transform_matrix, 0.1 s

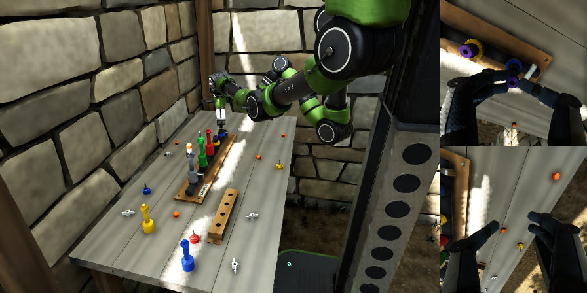R 330 -345 952, 0 1 -100, -91 -41 0, 48, tips 0 -33 145, 12 32 146, -12 32 146. L 531 -328 910, -1 4 -100, 33 -94 -5, 12, tips 0 15 129, 12 -13 131, -12 -14 131. Base. Camera 176 835 1476, 26 -83 -50, -96 -27 -5
right matrix: 0.415 -0.910 0.001 0.330 -0.910 -0.415 0.007 -0.345 -0.006 -0.004 -1.000 0.952; gripper: 0.048; thumb: 0.000 -0.033 0.145; index: 0.012 0.032 0.146; middle: -0.012 0.032 0.146
left matrix: 0.944 0.329 -0.012 0.531 0.329 -0.943 0.044 -0.328 0.003 -0.045 -0.999 0.910; gripper: 0.012; thumb: 0.000 0.015 0.129; index: 0.012 -0.013 0.131; middle: -0.012 -0.014 0.131
base: 0.000 0.000 0.000

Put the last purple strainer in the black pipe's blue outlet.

right matrix: 0.415 -0.910 0.001 0.330 -0.910 -0.415 0.008 -0.345 -0.007 -0.004 -1.000 0.952; thumb: 0.000 -0.034 0.145; index: 0.012 0.031 0.146
left matrix: 0.944 0.329 -0.013 0.530 0.330 -0.943 0.044 -0.327 0.002 -0.045 -0.999 0.910; gripper: 0.000; thumb: 0.000 0.013 0.128; index: 0.012 -0.012 0.130; middle: -0.012 -0.012 0.130
